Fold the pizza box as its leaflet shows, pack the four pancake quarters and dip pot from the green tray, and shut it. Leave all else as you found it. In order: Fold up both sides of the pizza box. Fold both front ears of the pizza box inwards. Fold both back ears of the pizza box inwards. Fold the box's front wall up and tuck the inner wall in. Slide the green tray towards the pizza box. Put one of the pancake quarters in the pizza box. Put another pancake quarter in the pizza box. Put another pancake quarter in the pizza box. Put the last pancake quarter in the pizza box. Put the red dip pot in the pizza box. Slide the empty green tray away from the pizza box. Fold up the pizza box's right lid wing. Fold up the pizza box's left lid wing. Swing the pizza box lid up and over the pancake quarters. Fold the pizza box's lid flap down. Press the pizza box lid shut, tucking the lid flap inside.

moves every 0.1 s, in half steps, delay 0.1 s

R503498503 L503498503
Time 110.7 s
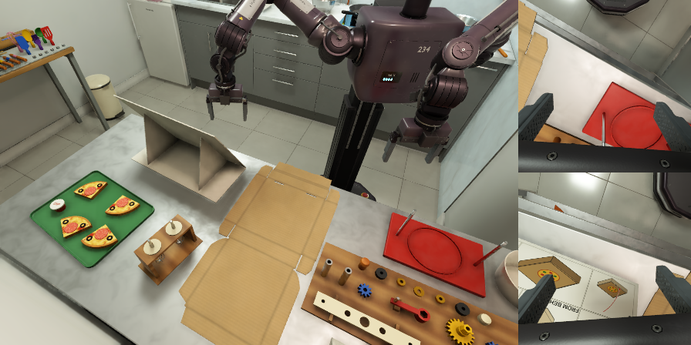C547 R471650455500600500600500497110e506558517 L605636389501600500600499498110e664534435

R503494503 L503494503
R501482501e496486496 L503484503e496486499
R501468501e496470496 L501468501e496470496
R503456503e497458497 L501456501e496460499
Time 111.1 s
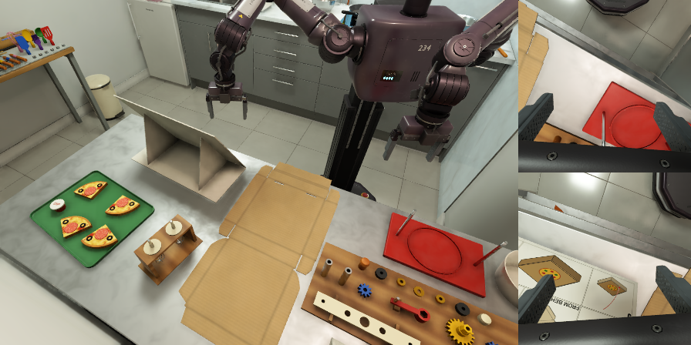C547 R471648455500600500600500497110e506557517 L605634389501600500600499498110e664533436

R503448503e500456497 L503448503e497458503
R503448503e500458497 L503448503e497458503
R503454503e497460497 L503456503e496460499
R501456501e496460496 L503458503e494460497
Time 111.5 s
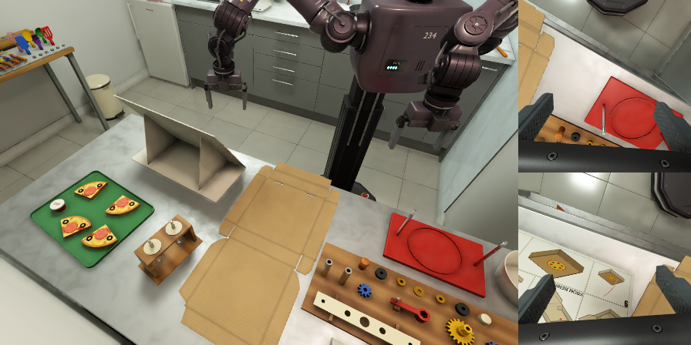C547 R471637455500600500600500497110e507547517 L605623389501600500600499498110e664523436

R501460501e496460496 L503460503e496462496
R503460503e498460496 L501460501e494462497
R503458503e498460496 L503458503e496462499
R503458503e497462497 L503460503e496462499
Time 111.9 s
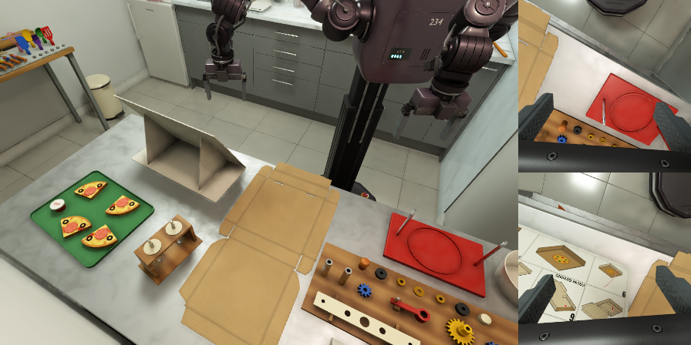C547 R471628455500600500600500497110e507538517 L605614389501600500600499498110e664514436

R503462503e496464496 L503464503e496464496
R503472503e494466495 L503472503e494468492
R501486501e494480495 Le494482495
hold
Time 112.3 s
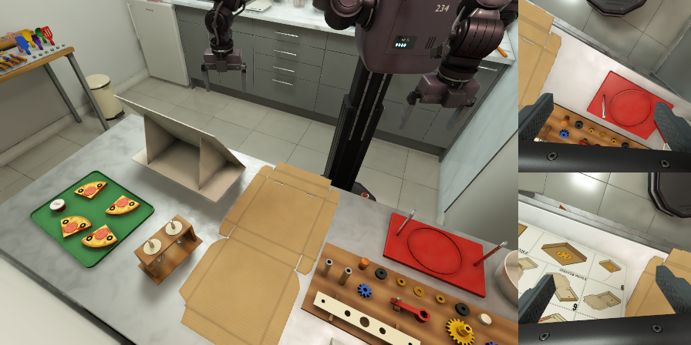C547 R471621455500600500600500497110e506529517 L605607389501600500600499498110e664506436

hold
hold
hold
hold
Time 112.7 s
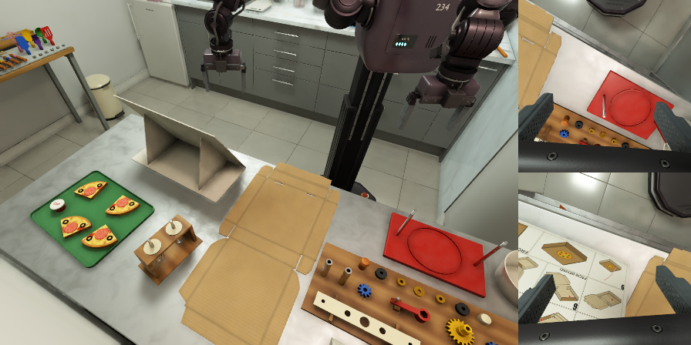C547 R471621455500600500600500497110e506529517 L605607389501600500600499498110e664505436

B502499495
B506496483
B510492469
R497500500 B515488456
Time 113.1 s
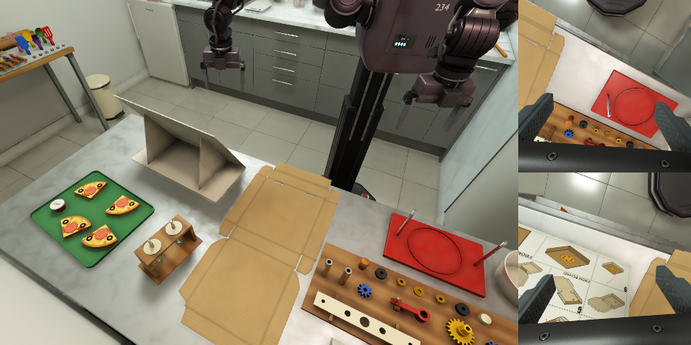C547 R469621459500600500600500494110e506529518 L601607388500600500600500494110e662505434

B518486445
B521483437
B523482431
B524481428
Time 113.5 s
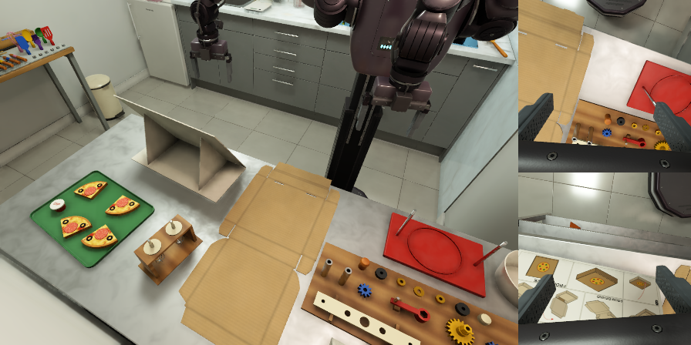C547 R456621477500600500597500477110e504529529 L574607385501600500597499477110e644505420

B523481427
B522481431
B520483436
B518486444
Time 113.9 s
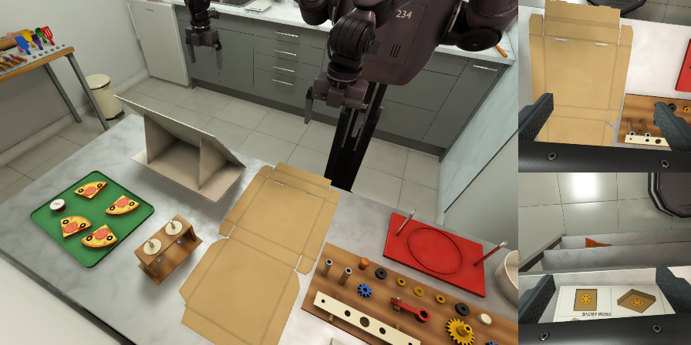C547 R446621504500600500590500456110e504529544 L541607388501600500590499456110e617505407

B515489454
B511491467
B506495481
hold
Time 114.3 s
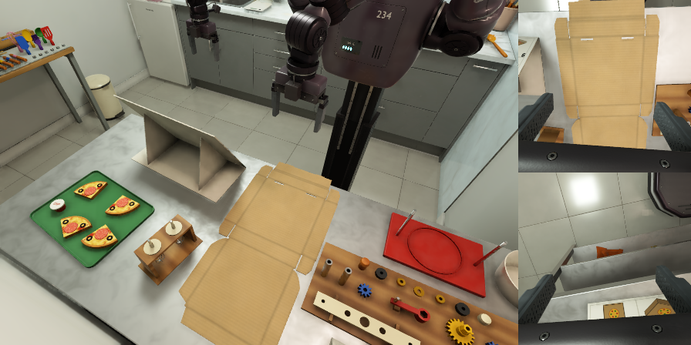C547 R443621520500600500584500445110e507528554 L523607393501600500584499445110e599505402

hold
hold
L502498500
hold
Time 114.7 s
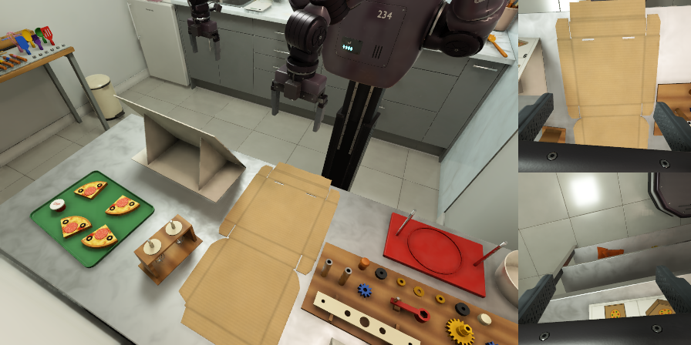C547 R444621521500600500583500445110e507528555 L523607393500600500584499445110e597505402

hold
hold
hold
hold
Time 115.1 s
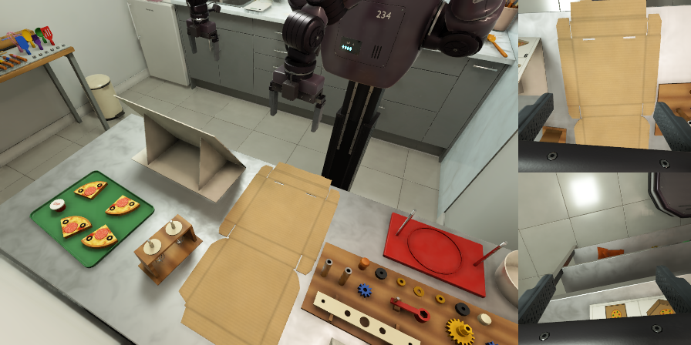C547 R443621521500600500583500445110e507529554 L522607394501600500583499445110e597505402

E504500
E522502
E551504
E585506
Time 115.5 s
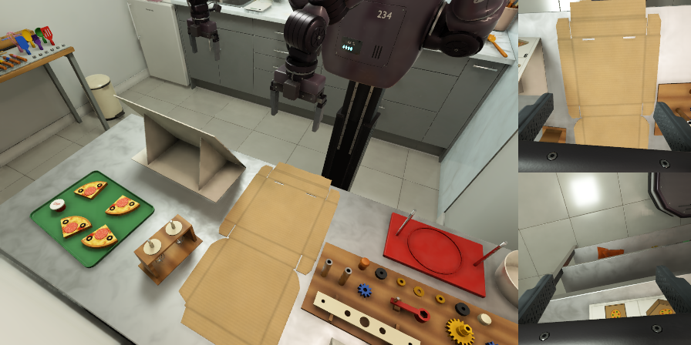C547 R444621521500600500583500445110e507529555 L523607394501600500583499445110e597505402

E613508
E630510
E633510
E620509
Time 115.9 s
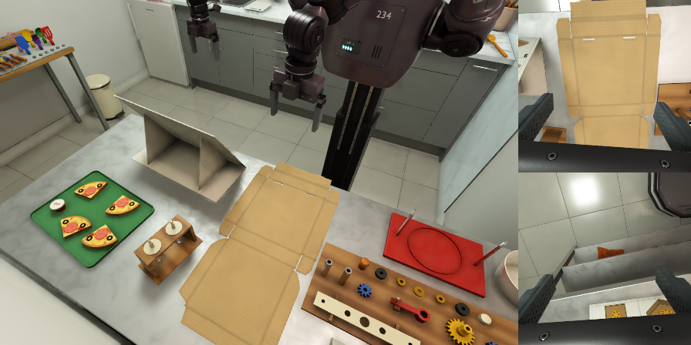C547 R444621521500600500583500445110e507529555 L523607394501600500583499445110e597505402

E594507
E558505
hold
hold
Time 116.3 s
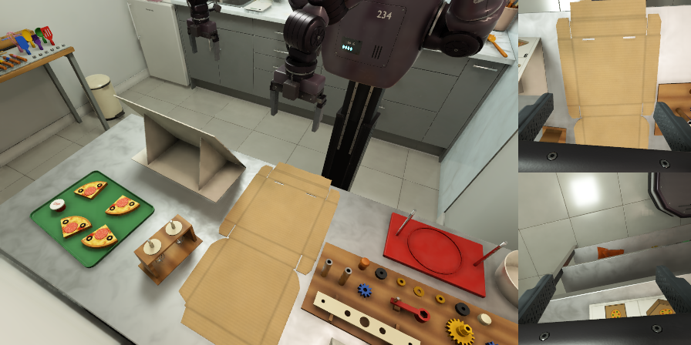C547 R444621521500600500583500445110e507529555 L523607394501600500583499445110e597505402

hold
hold
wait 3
R504502498500498500500
R507512492499492498500
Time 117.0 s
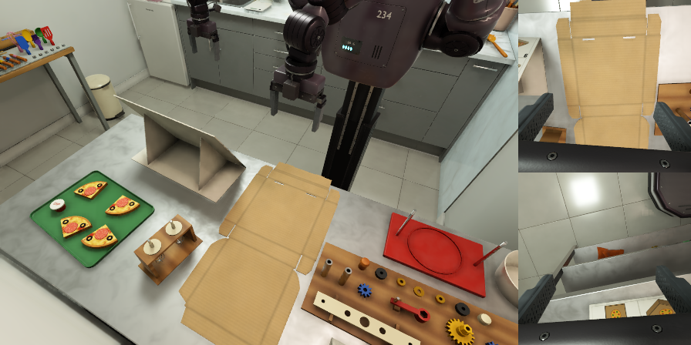C547 R444621521500600500583500445110e507529555 L523607394501600500583499445110e597505402

R513526481496484495500e481522502
R520538468495474494500e474534506
R528548456492464493500e469542504
R535558443490456489500e460548499 L503500501
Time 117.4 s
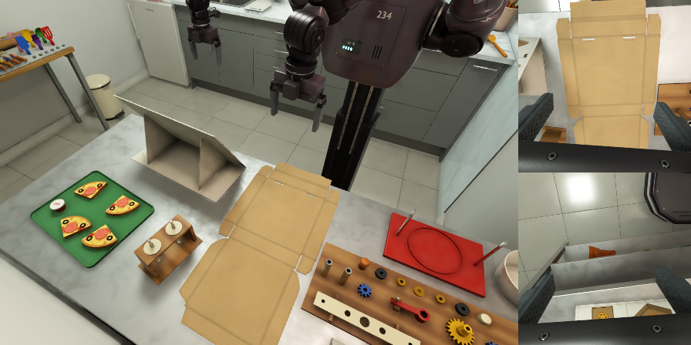C547 R446627516504600498589496455110e504533555 L523607394501600500583499445110e597505402

R541564429489446490500e454556496
R548566415487436491500e446564488
R556566404485428492500e442568481
R563560396481422493500e441568470
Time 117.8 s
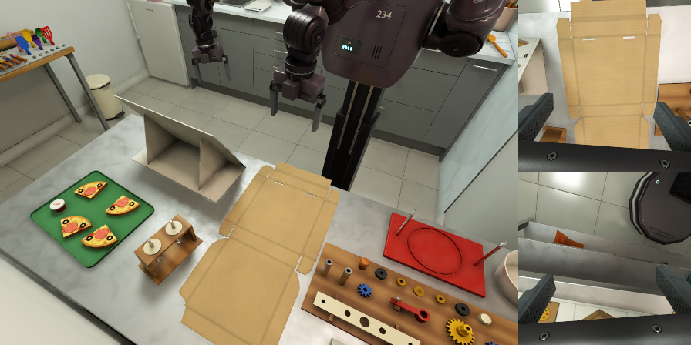C547 R454641501513599493599486495110e494544554 L523607394501600500583499445110e597505402

R572552390480414494500e440566462
R575544388479408499500e437562448
R578536389479404503500e436556435
R579526396480400505500e439546425
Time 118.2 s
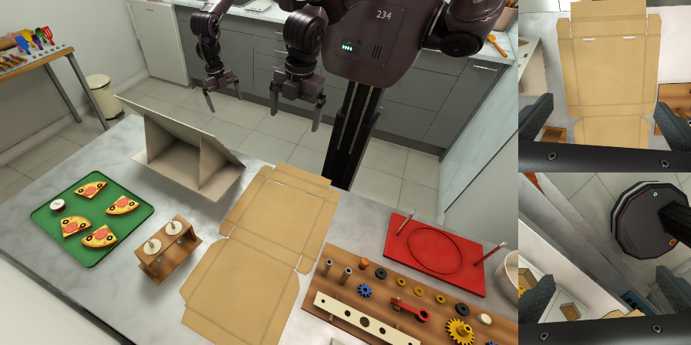C547 R469653477523597491580486558110e481559546 L523607394501600500583499445110e597505402

R578516403479398508500
R575510415480398510500e452528414 Le492504502
R569502427481400511500e458516412
R558496437485404514500e464502411
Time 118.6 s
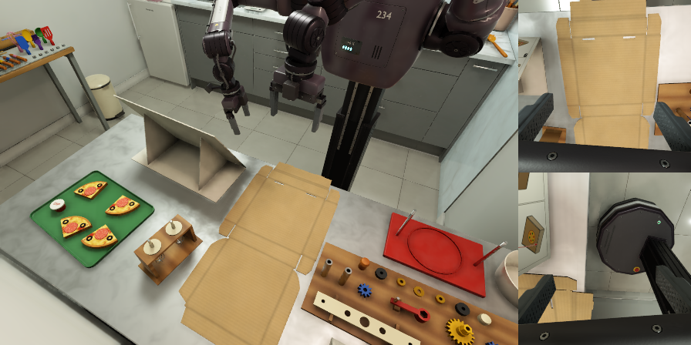C547 R485658456524597495516501599110e469567529 L523607393501600500583499445110e597505402

R552498451488410517500e471494412
R541494460488416517500e479486419
R532492469492424515500e486482429
R525494477494434516500e489484435
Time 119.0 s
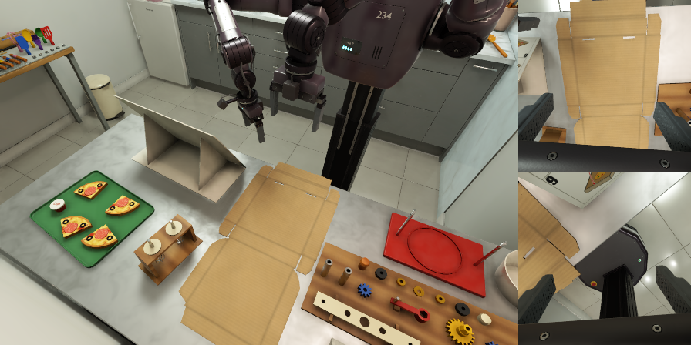C547 R496658444514599499448508585110e463566510 L523607393501600500583499445110e597505402

R518494482496444515500e496482442
R514494487497454512500e498482454
R509494491498466510500e501484464
R506496495501478506500
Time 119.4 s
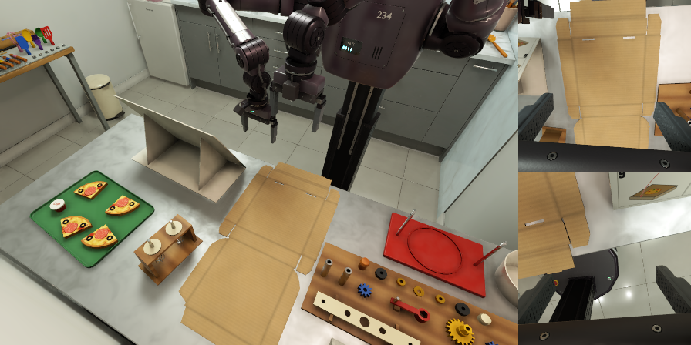C547 R500657439503600500416503553110e461562498 L523607394501600500583499445110e597505402

R504498498499488503500
hold
hold
hold
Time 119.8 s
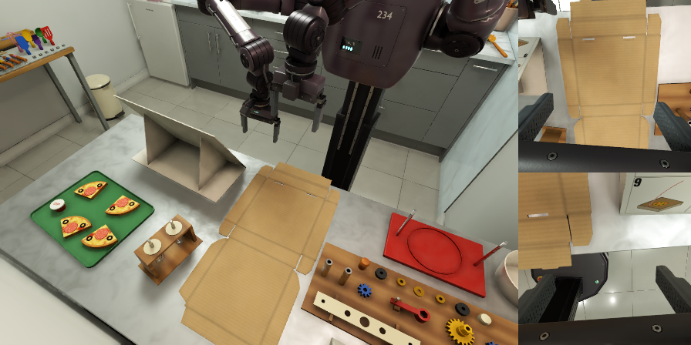C547 R500656438500600500410500544110e461561495 L523607393501600500583499445110e597505402

hold
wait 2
R504496500
R507496501
hold
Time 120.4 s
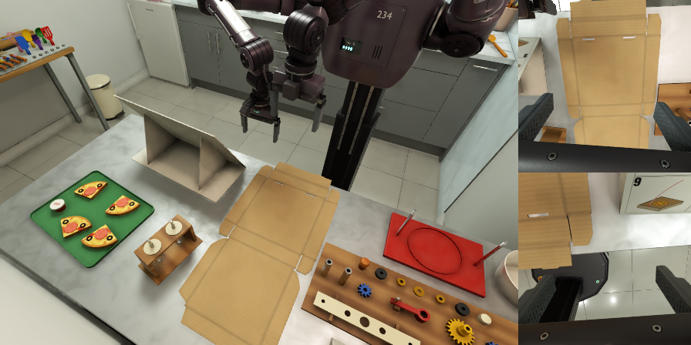C547 R500656438500600500410501544110e461561495 L523607393501600500583499445110e597505402

hold
R502504486501500502494 L517522494500464500460
R502508472501500502493 L529546486501428502460
R505510464 L533556482502414504460
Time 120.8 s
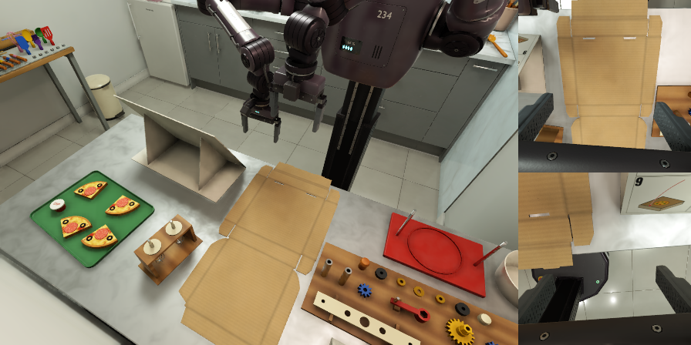C547 R500656437500600500410500544110e462561493 L524609393501600500589499454110e597506400

R505510464 L535556481501414502500
R504510467500500500500 L534554484503416501500
R503510470 L532554487503414501461
R503510470 L532554489501414502500
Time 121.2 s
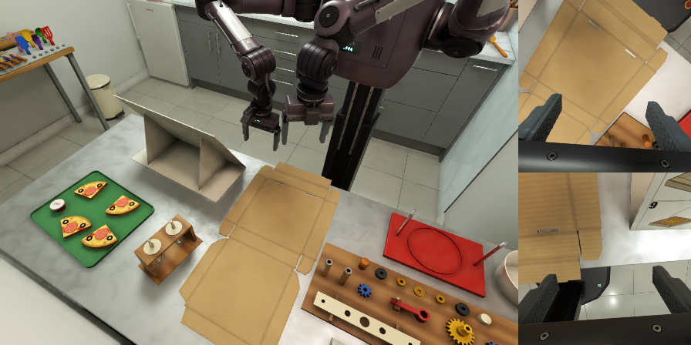C547 R501659429500600500410500544103e462562485 L530622389499600501598501518084e600513387

R503508470 L533554486501416502500
R505508469 L534554484503416501500
R504510467 L534554484504414500500
R504510467 L534554484504414500500e514546464
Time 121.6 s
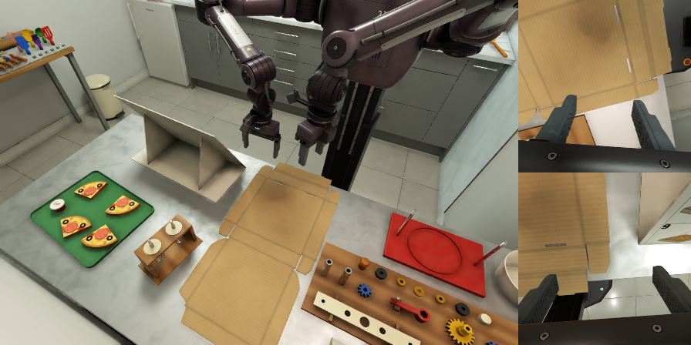C547 R501662423500600500410500544103e464563478 L537634386498600501567501574060e603523377

R504510467 L532554484502414499500
R502510468 L532554484503414501500
R503510470e512500465 L533554486503414501500
R505508469 L533554486504416500500
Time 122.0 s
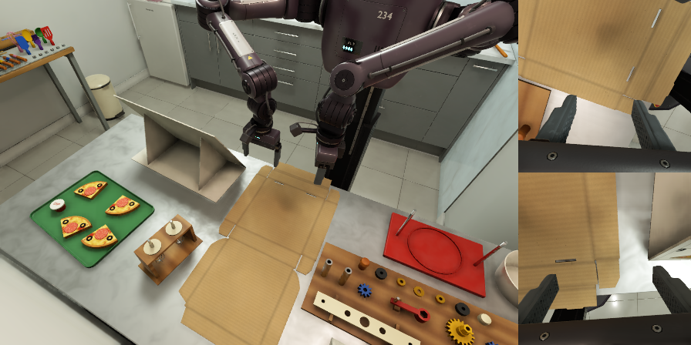C547 R501664415500600500410500544103e465564471 L544646382496600502508498600060e608534369

R504508467 L532554484504416500500
R502510468 L532554483504414500500
R503510470 L532554484504414500500e524550482
R503510470 L532554484506416499500e522550485
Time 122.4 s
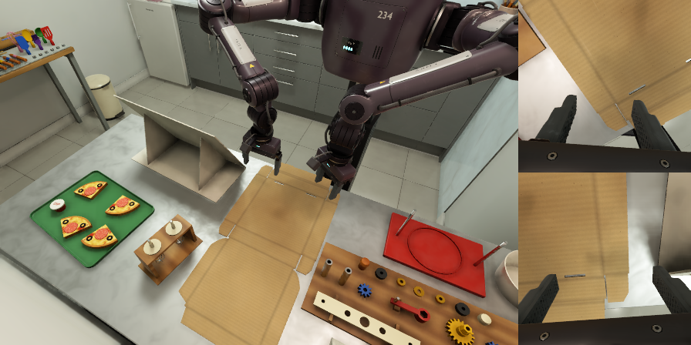C547 R502667408500600500410500544103e468565465 L550659378495600503446495584060e614546363

R502510472 L529550486506422499500e523550487
R501506484 L519530493502450499500
R502500495
hold
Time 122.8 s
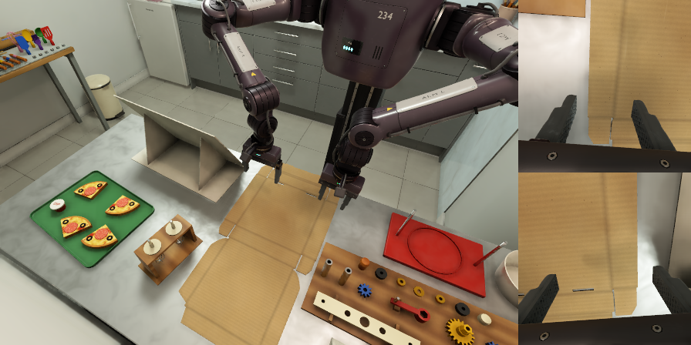C547 R502669402500600501410500544103e471566460 L556669375494600503411494544060e619555360

R500498504
L501498502
hold
R501500502 L503498501
